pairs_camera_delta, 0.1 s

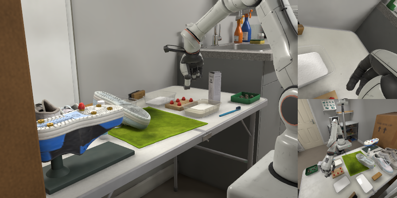R 180 -47 1394, 3 97 25, 8 -25 97, 9, tips 24 45 155, 25 89 157, 9 62 105, -14 57 93, -30 55 85. Base. Camera 1072, -3 -97 -24

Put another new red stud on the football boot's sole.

position x=+0 y=+0 z=+0 rotation rx=+0.1 ry=+0.0 rz=+0.0 grip=-1 thumb thumb_x=+0 thumb_y=+0 thumb_z=+0 index index_x=+0 index_y=+0 index_z=+0 middle middle_x=+0 middle_y=-1 middle_z=+0 ring ring_x=+0 ring_y=+0 ring_z=+0 little little_x=+0 little_y=+0 little_z=-1 | base forward=+0 left=+0 turn_left=+0.0
